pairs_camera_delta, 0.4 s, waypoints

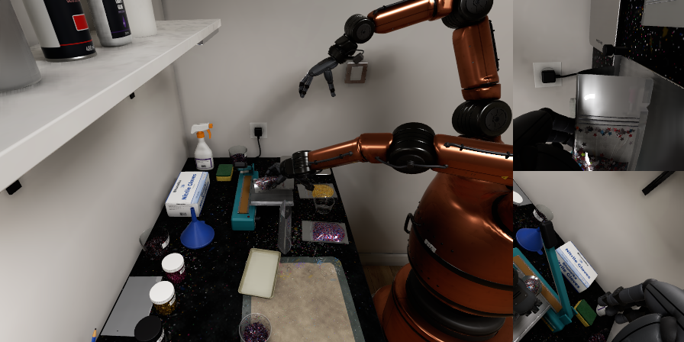R 199 -250 946, 3 84 54, -100 0 6, 81, tips 13 -10 103, 18 89 104, 3 90 105, -11 90 102. L 52 46 1071, -58 65 49, -4 57 -82, 35, tips 13 -16 104, 18 -64 105, 4 -62 105, -11 -58 102. Camera 717, -3 -84 -54

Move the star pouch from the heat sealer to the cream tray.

R: position x=+0 y=+0 z=+0 | L: position x=+12 y=-23 z=-14 rotation rx=+0.0 ry=+0.1 rz=+0.0 grip=-1 thumb thumb_x=+0 thumb_y=+0 thumb_z=+0 index index_x=+0 index_y=-1 index_z=+0 middle middle_x=+0 middle_y=+1 middle_z=+0 ring ring_x=+0 ring_y=+0 ring_z=+0
